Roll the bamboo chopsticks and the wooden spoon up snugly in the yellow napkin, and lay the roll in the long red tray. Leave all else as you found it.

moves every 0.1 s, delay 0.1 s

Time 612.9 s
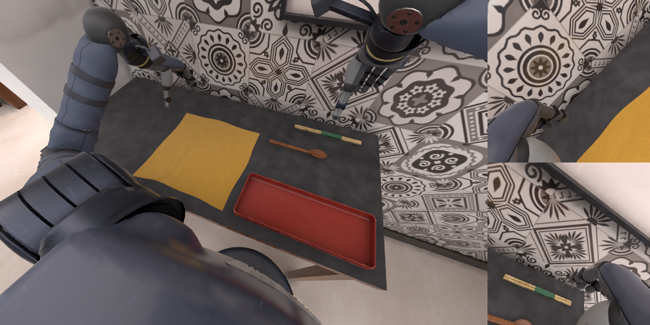C556 R554559333500600500555500584096t515488623i521606624m504606625r487607622l472604602e603518261 L451583371500600500445500417096t515512623i521394624m504394625r487393622l472396602e394586309 E533556

hold
B499500497
B498500490
B497500480
R501500499 B495500469
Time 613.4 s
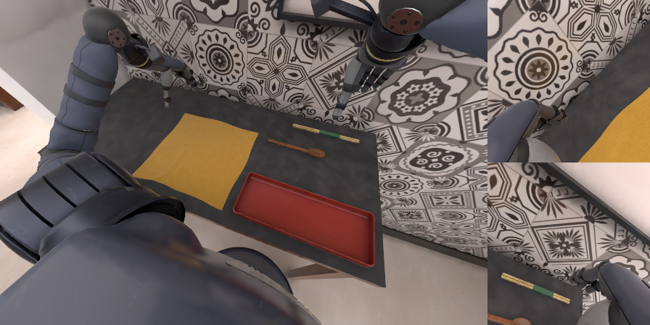C556 R554559333500600500555500584096t515488623i521606624m504606625r487607622l472604602e603518261 L451583371500600500445500417096t515512623i521394624m504394625r487393622l472396602e394586308 E533556

L502499500 B492500460
B490500451
R501499498 B489501443
L501500499 B489501436
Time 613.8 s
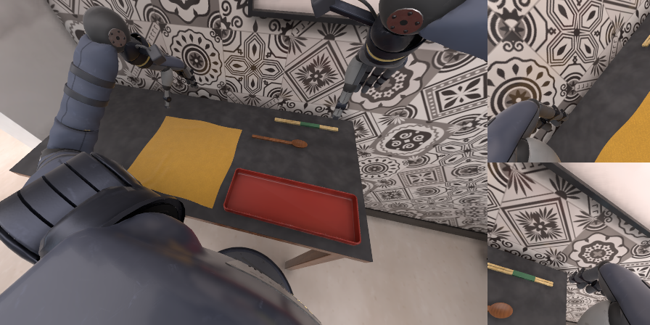C556 R554559333500600500555500583096t515488623i521606624m504606625r487607622l472604602e603518263 L451583371500600500445500417096t515512623i521394624m504394625r487393622l472396602e393586307 E533556

B488501432
B486501428
B485501424
B485501422
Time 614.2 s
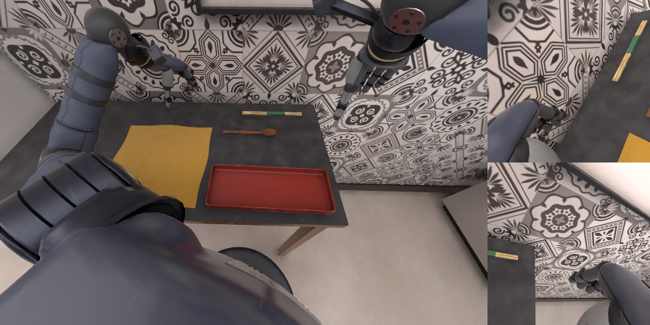C556 R555559333500600500555500583096t515488623i521606624m504606625r487607622l472604602e603518260 L451583371500600500445500417096t515512623i521394624m504394625r487393622l472396602e394586309 E533556

B485501421
B486501421
B486501423
B486501427
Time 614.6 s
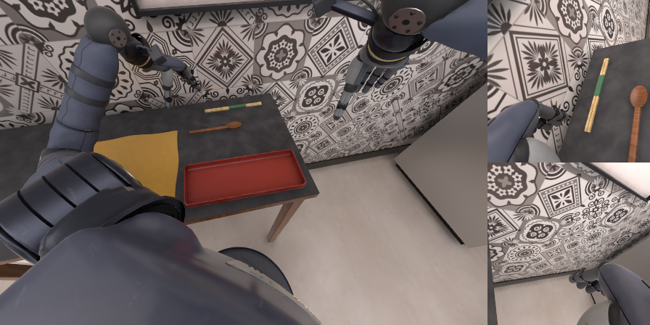C556 R555559333500600500555500583096t515488623i521606624m504606625r487607622l472604602e603518260 L451583371500600500445500417096t515512623i521394624m504394625r487393622l472396602e394586309 E533556

B487501432
B488501437
B489501444
B491501451
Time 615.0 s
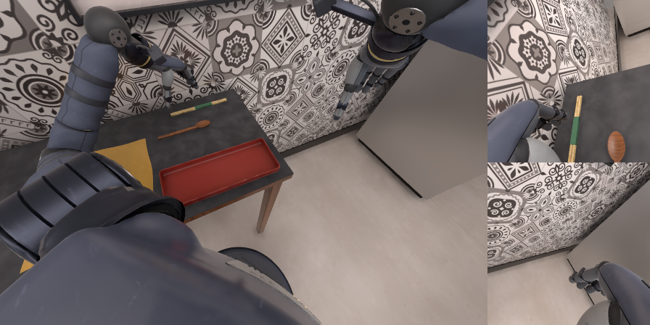C556 R555559333500600500555500584096t515488623i521606624m504606625r487607622l472604602e603518260 L451583371500600500445500417096t515512623i521394624m504394625r487393622l472396602e394586309 E533556

R499500500 L499500500 B493501460
B494501469
R499500501 B496500479
L499500500 B498500489
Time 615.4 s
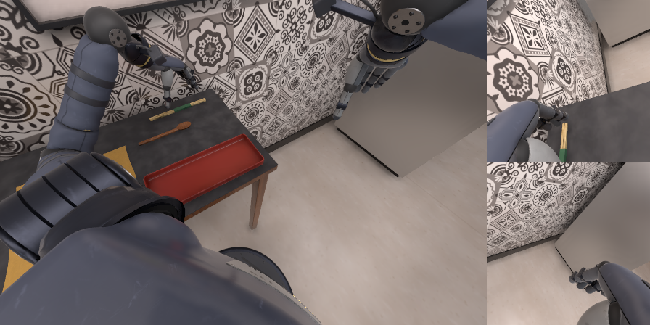C556 R554559333500600500555500583096t515488623i521606624m504606625r487607622l472604602e603518262 L451583371500600500445500417096t515512623i521394624m504394625r487393622l472396602e393586308 E533556

R499500501 L498500500 B495500497
B484500500
B468500501
B457500502
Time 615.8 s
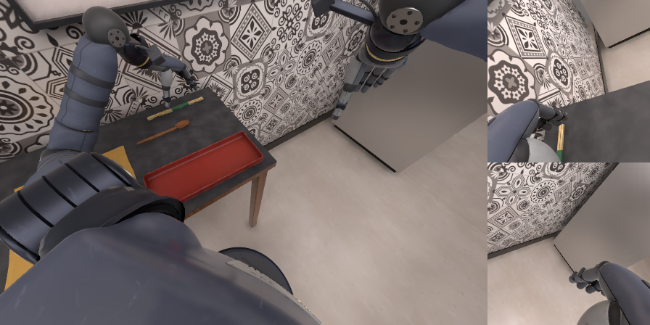C556 R554560333499600499555501584096t515488623i521606624m504606625r487607622l472604602e603518261 L450583371500600499445499417096t515512623i521394624m504394625r487393622l472396602e394586309 E533556

B454500502
B460500502
B474500501
B490500502
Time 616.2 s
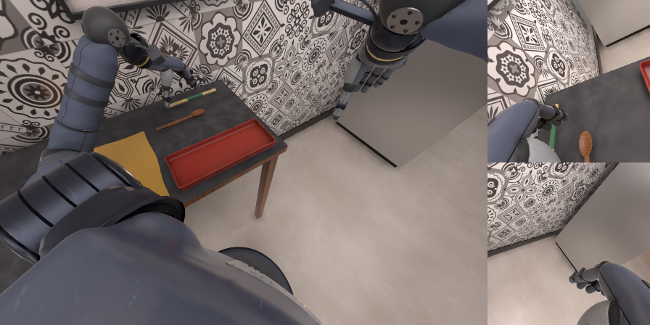C556 R554559334500600500555500584096t515488623i521606624m504606625r487607622l472604602e605518263 L451582371500600500445500417096t515512623i521394624m504394625r487393622l472396602e396587311 E533556

B499500506
B501500513
B501500522
L498499498 B500500531
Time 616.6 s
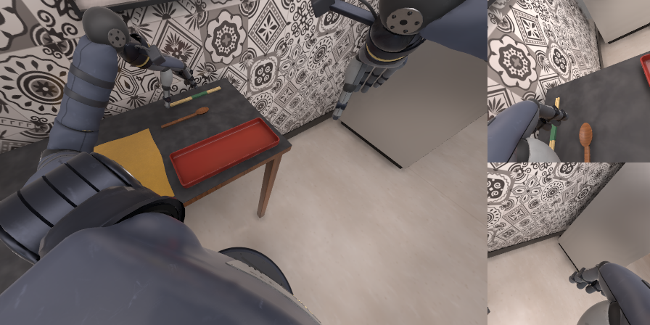C556 R554559333500600500555500583096t515488623i521606624m504606625r487607622l472604602e603518259 L450583371500600500445500417096t515512623i521394624m504394625r487393622l472396602e394586309 E533556

R498499500 B500500539
B500500547
L499500500 B500500554
R499500500 B500500560
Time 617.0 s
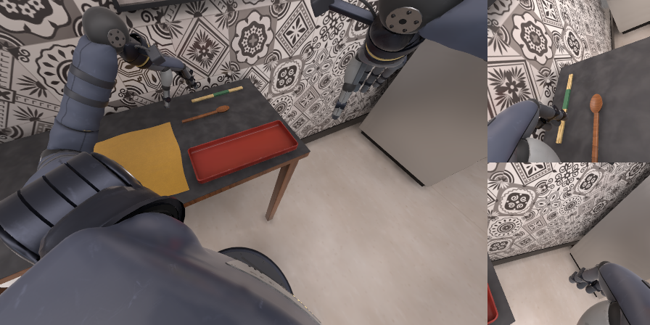C556 R554559333500600500555500584096t515488623i521606624m504606625r487607622l472604602e603518258 L450583371500600500445500417096t515512623i521394624m504394625r487393622l472396602e396586311 E533556

B500500566
B500500571
B500500575
B500500578
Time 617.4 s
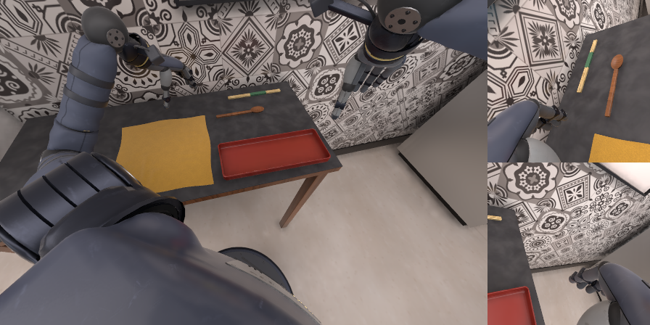C556 R554559334500600500555500584096t515488623i521606624m504606625r487607622l472604602e604518258 L450583371500600500445500417096t515512623i521394624m504394625r487393622l472396602e397587311 E533556

B500500580
B500500581
B500500581
B500500581
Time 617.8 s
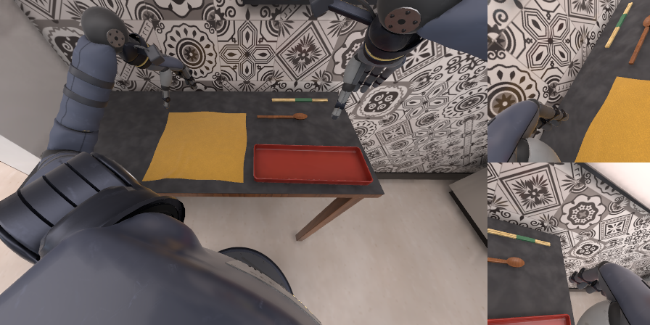C556 R554559334500600500555500583096t515488623i521606624m504606625r487607622l472604602e604518257 L450583371500600500445500417096t515512623i521394624m504394625r487393622l472396602e397587312 E533556

B500500579
B500500576
B500500572
B500500568
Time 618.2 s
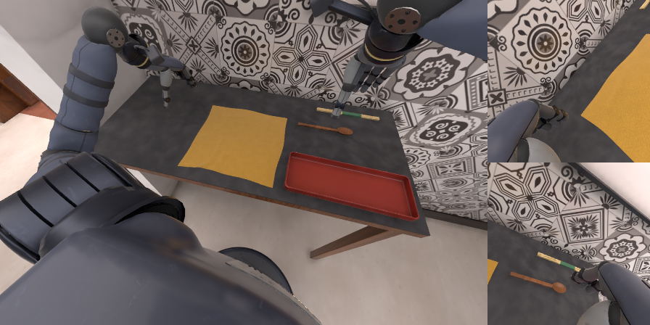C556 R554559334500600500555500583096t515488623i521606624m504606625r487607622l472604602e603518261 L450583371500600500445500417096t515512623i521394624m504394625r487393622l472396602e394587309 E533556

B500500562
B500500556
B500500549
B500500542
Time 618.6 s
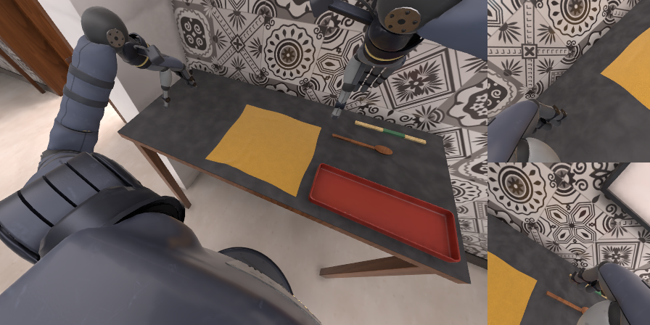C556 R554559334500600500555500583096t515488623i521606624m504606625r487607622l472604602e603518259 L450583371500600500445500417096t515512623i521394624m504394625r487393622l472396602e396587310 E533556

R501500499 L501500500 B499500534
B499500525
B500500516
R502500499 L502499500 B501500508
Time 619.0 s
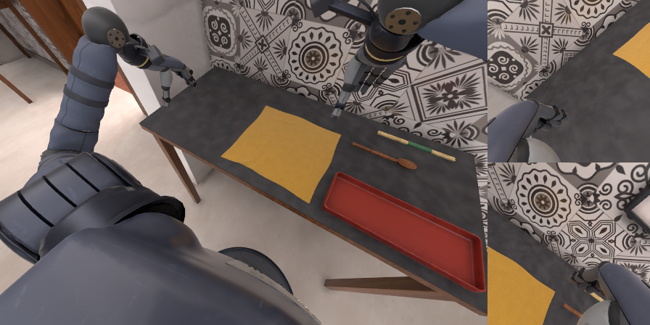C556 R554559333500600500555500583096t515488623i521606624m504606625r487607622l472604602e603518261 L450583371500600500445500417096t515512623i521394624m504394625r487393622l472396602e395587309 E533556

hold
hold
hold
hold
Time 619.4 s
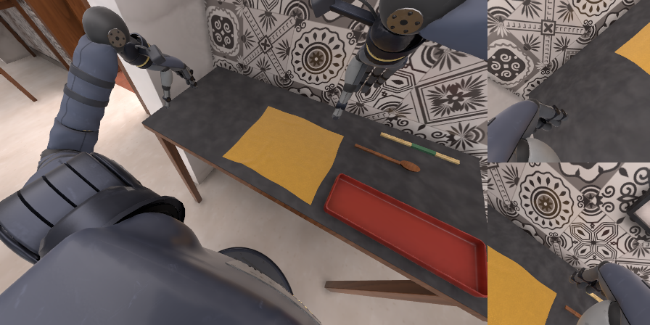C556 R554559333500600500555500583096t515488623i521606624m504606625r487607622l472604602e603518261 L451583371500600500445500417096t515512623i521394624m504394625r487393622l472396602e394586309 E533556

hold
hold
R500499500 L500499500
R500493500e500494500 L500493500e500494500
R500485500e500485500 L500485500e500485500
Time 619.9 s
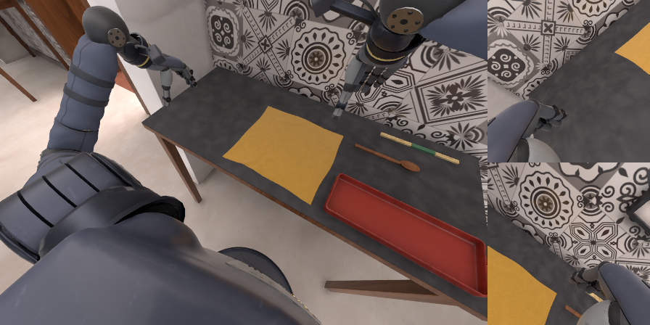C556 R554559333500600500555500583096t515488623i521606624m504606625r487607622l472604602e603518261 L451583371500600500445500417096t515512623i521394624m504394625r487393622l472396602e394587309 E533556

R500478499e500479500 L500478499e500479500
R500475499e500477499 L500475499e499476501
R500476500e499478499 L500475500e499477502
R500480500e500481500 L500480500e500480501
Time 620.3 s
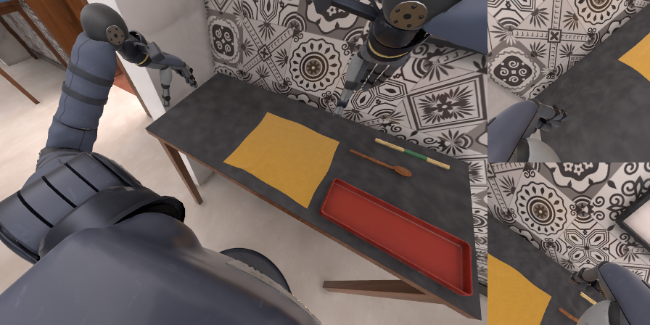C556 R554558333500600500555500583096t515488623i521606624m504606625r487607622l472604602e603519260 L451581371500600500445500417096t515512623i521394624m504394625r487393622l472396602e394587309 E533556

R500482500e500481500 L500482500e500482499
R500485500e501482500 L500486500e501484497
Re501489501 L500493500e501491497
hold
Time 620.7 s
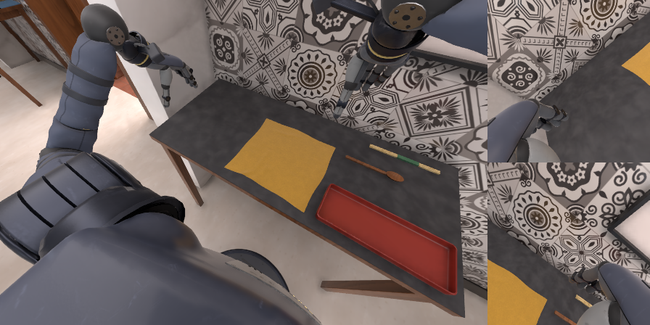C556 R554559333500600500555500584096t515488623i521606624m504606625r487607622l472604602e603518260 L450583371500600500445500417096t515512623i521394624m504394625r487393622l472396602e394587309 E533556

L501500500
hold
hold
E499500
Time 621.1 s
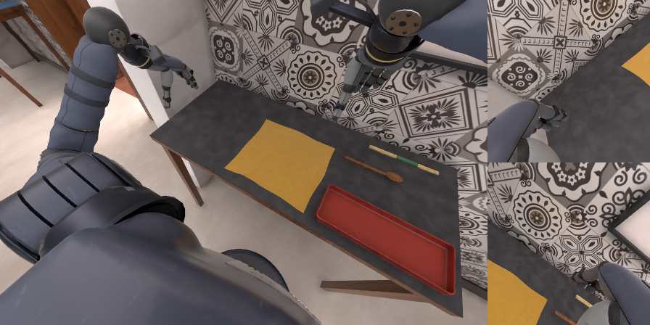C556 R554560333500600500555500584096t515488623i521606624m504606625r487607622l472604602e603518260 L451583371500600500445500417096t515512623i521394624m504394625r487393622l472396602e394586309 E533556

R500499499 E483498
E455496
E423493
E403491
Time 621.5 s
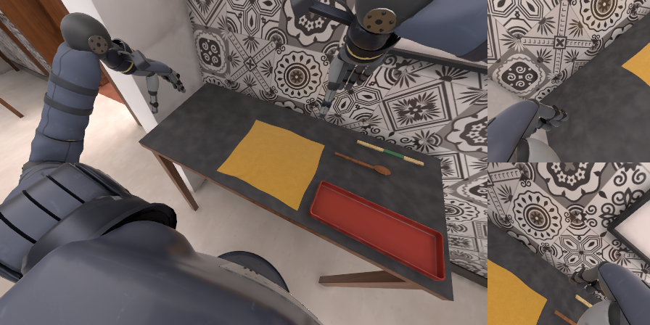C555 R538560340500600500541500591096t515488623i521606624m504606625r487607622l472604602e598518276 L430583362500600500459500409096t515512623i521394624m504394625r487393622l472396602e384587291 E524555

E403491
E425493
hold
hold
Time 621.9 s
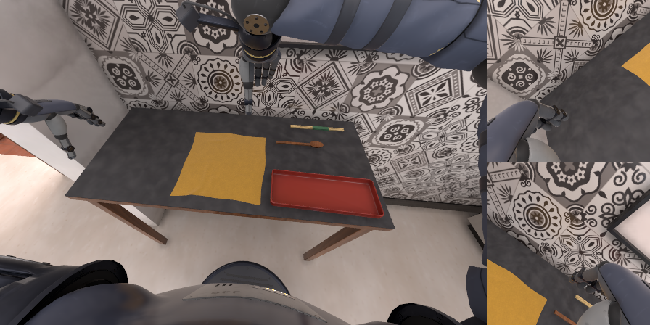C553 R498560347500600500507500600096t515488623i521606624m504606625r487607622l472604602e576519307 L389584329500600500492500400096t515512623i521394624m504394625r487393622l472396602e370587247 E504553

hold
hold
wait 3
Rm500499500
Ri498500500m500488501r500494501l500499500
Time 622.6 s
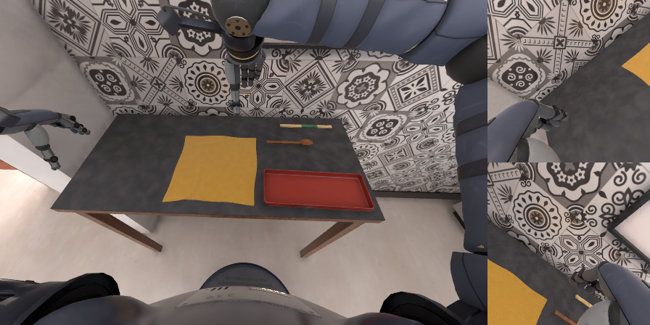C553 R496560346500600500505500600096t515488623i521606624m504606625r487607622l472604602e575519308 L387584327500600500495500400096t515512623i521394624m504394625r487393622l472396602e370587245 E503553

Ri496500500m500457488r500467498l502482507
Ri495500500m502442464r502439474l505451500
Rm502457455r502445453l507438474
Ri498500500m502481466r504470452l505457455
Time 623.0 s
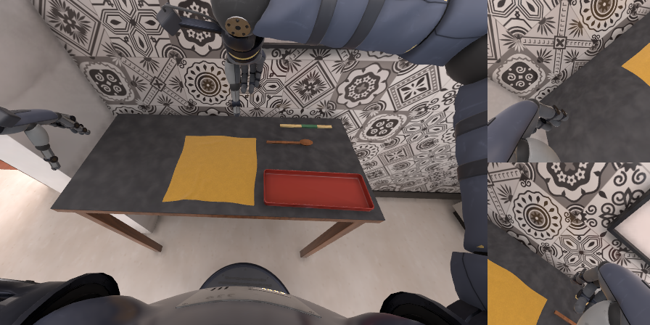C553 R496560346500600500505500600073t515488623i516605624m505548593r489546597l475554601e575519308 L387584327500600500495500400096t515512623i521394624m504394625r487393622l472396602e370587245 E503553

Rr502495472l503486462
Rm500498493r500499491l501500480
Rm500500495r500500495
R500500500l501500496
